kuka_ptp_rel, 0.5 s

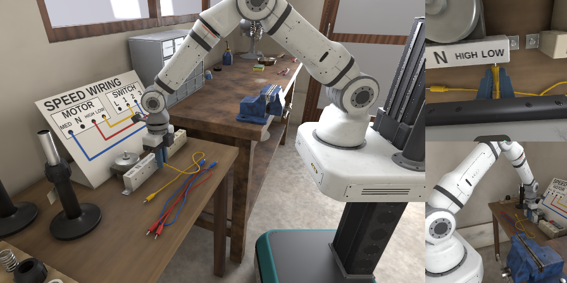R joints -4 47 92 0 41 27, 650 39 41, 1 0 -100, -39 -92 0, 10. Torso joints 505. Camera 479 738 514, 0 -87 -49, -100 0 0

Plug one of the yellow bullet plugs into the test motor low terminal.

PTP_REL {A1 0.38, A2 0.67, A3 -1.44, A4 0.03, A5 0.78, A6 -0.41}
GRIP(0.0)
